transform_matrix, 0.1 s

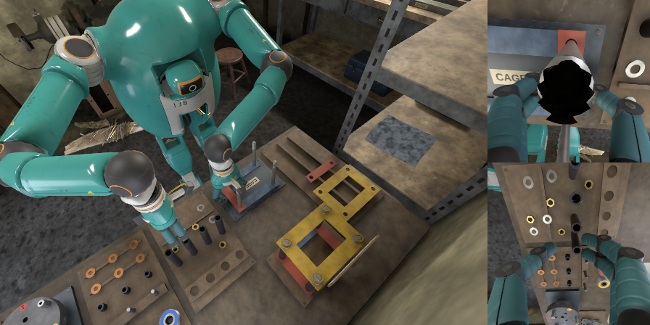R 508 -273 169, 0 0 -100, 100 -1 0, 33, tips 0 -26 145, 12 25 146, -12 25 147. L 451 -75 25, 3 4 -100, 0 -100 -4, 36, tips 0 27 146, 12 -26 147, -12 -25 147. Base. Camera 794 -251 705, -49 34 -80, 62 79 -5
right matrix: 0.007 1.000 -0.001 0.508 1.000 -0.007 0.003 -0.273 0.003 -0.001 -1.000 0.169; gripper: 0.033; thumb: 0.000 -0.026 0.145; index: 0.012 0.025 0.146; middle: -0.012 0.025 0.147
left matrix: 1.000 0.000 0.031 0.451 -0.002 -0.999 0.038 -0.075 0.031 -0.038 -0.999 0.025; gripper: 0.036; thumb: 0.000 0.027 0.146; index: 0.012 -0.026 0.147; middle: -0.012 -0.025 0.147
base: 0.000 0.000 0.000

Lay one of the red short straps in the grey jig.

right gripper: 0.034; middle: -0.012 0.025 0.146
left matrix: 0.999 -0.001 0.032 0.451 -0.002 -0.999 0.038 -0.075 0.032 -0.038 -0.999 0.042
